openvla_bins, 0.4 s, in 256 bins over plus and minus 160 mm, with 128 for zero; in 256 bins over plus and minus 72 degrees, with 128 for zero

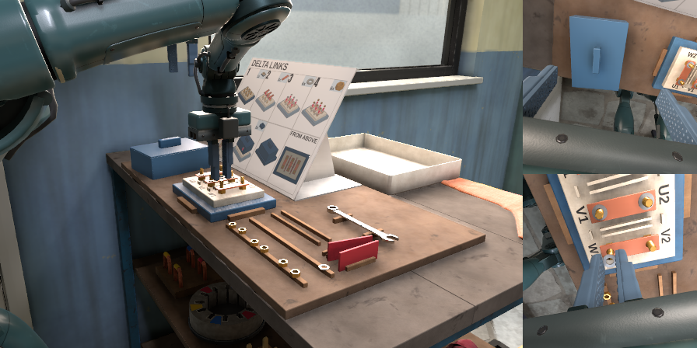R -78 -2 861, -1 95 30, 85 -15 50, 14. L -191 -254 1071, 0 95 31, 53 26 -81, 110. Base. Camera 355, 0 -95 -31

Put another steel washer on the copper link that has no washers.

128 131 129 128 128 128 27 128 128 128 128 128 128 255 128 128 128
